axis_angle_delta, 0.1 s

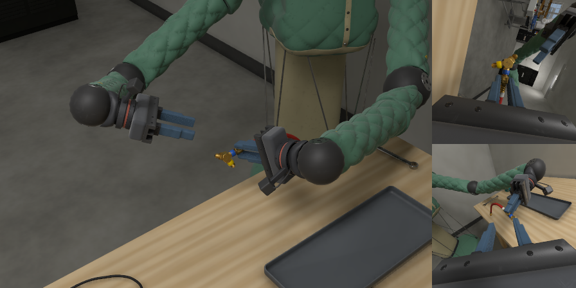R 801 -455 1021, 1 94 -34, 100 -1 0, 38. L 819 -341 966, -67 -66 -33, -22 -25 94, 15. Camera 1720 -399 1663, -80 0 -60, 4 100 -5

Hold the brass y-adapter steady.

right position: 0.9 1.4 -0.5; rotation: 0.01 0.01 1.00 8.0
left position: -1.0 0.6 1.4; rotation: -0.62 0.65 -0.44 12.5; gripper: 0.0
